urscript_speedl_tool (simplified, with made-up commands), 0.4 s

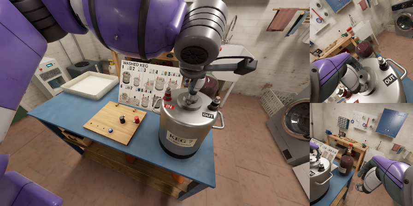R 405 131 138, -25 93 27, 21 -21 95, 20, tips 15 29 125, 24 64 125, 6 64 125, -10 40 66. L 127 228 281, 1 100 0, -40 0 -91, 40, tips 14 -20 124, 23 -76 125, 5 -76 125, -10 -41 58. Base. Head 18 43. Camera 523, 0 68 74, 100 0 0

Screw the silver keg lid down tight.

right: speedl(in_tool([0.000, 0.000, 0.000, 0.00, 0.00, 0.00]), a=5)
right: rq_move(202)
right: set_thumb([0.000, 0.000, 0.000])
right: set_index([0.000, 0.000, 0.000])
right: set_middle([0.000, 0.000, 0.000])
right: set_ring([0.000, 0.000, 0.000])
left: speedl(in_tool([-0.001, 0.000, -0.001, 0.00, -0.01, 0.55]), a=5)
left: rq_move(186)
left: set_thumb([0.000, -0.015, -0.004])
left: set_index([0.000, 0.006, -0.001])
left: set_middle([-0.001, 0.005, -0.002])
left: set_ring([0.000, -0.002, -0.004])
set_base([0.000, 0.000, 0.000])
set_head([0.00, 0.00])
